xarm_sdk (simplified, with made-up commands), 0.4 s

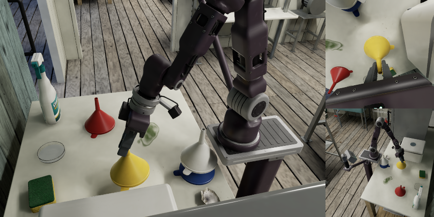R 459 7 156, 36 -2 -93, 20 98 6, 17. Camera 487 527 692, -20 -77 -61, -97 23 3
arm.set_servo_cartesian([458.7, 6.7, 156.5, 176.3, 20.9, 167.1])
arm.set_gripper_position(132)

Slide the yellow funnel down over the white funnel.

arm.set_servo_cartesian([428.9, 6.1, 207.3, 175.6, 12.8, 141.7])
arm.set_gripper_position(108)
